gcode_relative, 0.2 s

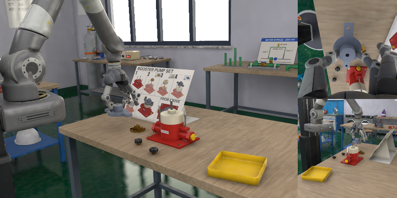R 489 166 134, 0 -1 -100, 98 18 0, 44, tips 0 -34 176, 30 95 176, 0 33 177, -30 94 176. Base. Camera -169 -1080 484, 54 81 -23, 82 -57 -5

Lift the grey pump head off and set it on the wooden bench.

G91 G1 X-18.0 Y34.6 Z-25.3 A0.0 B0.0 C0.0 S28.6
